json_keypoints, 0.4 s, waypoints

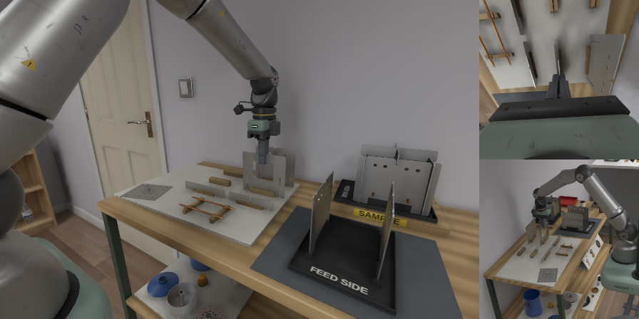R 592 -88 118, 0 0 -100, 100 2 0, 2. Base. Camera 36 -361 304, 81 52 -29, 54 -84 -2
{"arm": {"points": [591.1, -88.5, 238.2, 580.7, -88.7, 118.2, 602.5, -88.2, 118.3]}, "base": [0.0, 0.0, 0.000]}

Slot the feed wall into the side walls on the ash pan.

{"arm": {"points": [590.9, -89.4, 273.2, 581.3, -89.6, 153.1, 601.3, -89.2, 153.2]}}
